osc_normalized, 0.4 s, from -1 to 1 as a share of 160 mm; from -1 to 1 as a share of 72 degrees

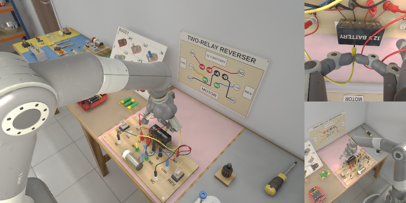R 631 -34 941, 21 -1 -98, 5 100 0, 2, tips 0 -16 158, 30 95 176, 0 9 161, -30 95 176. Base. Camera 212 -388 1553, 52 54 -66, 70 -72 -3

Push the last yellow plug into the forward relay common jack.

[-0.036, 0.002, 0.017, 0.002, 0.025, 0.000, 1.00, 0.000, 0.001, 0.003, 0.000, 0.036, -0.016, 0.000, 0.001, 0.006, 0.000, 0.030, -0.016, 0.000, 0.000, 0.000]
